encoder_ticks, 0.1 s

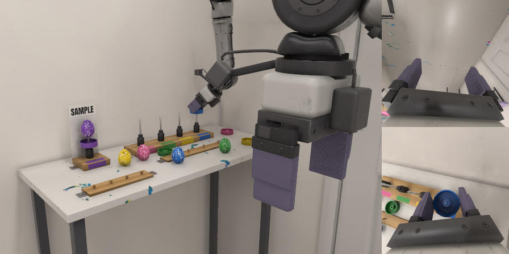R joints -50 83 -46 87 -46 -53 3, 49 -720 128, 46 -57 -68, -78 -62 0, 54. L joints 38 51 -58 115 -123 92 -18, 423 254 262, 1 -1 -100, -96 -29 -1, 94. Torso joints 633. Base. Camera 665 493 396, -43 -87 -25, -90 44 0
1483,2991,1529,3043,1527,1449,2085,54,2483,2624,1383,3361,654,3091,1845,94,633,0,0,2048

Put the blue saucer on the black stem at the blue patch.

1552,2940,1496,2988,1510,1480,2065,49,2483,2624,1383,3360,654,3091,1845,94,633,0,0,2048
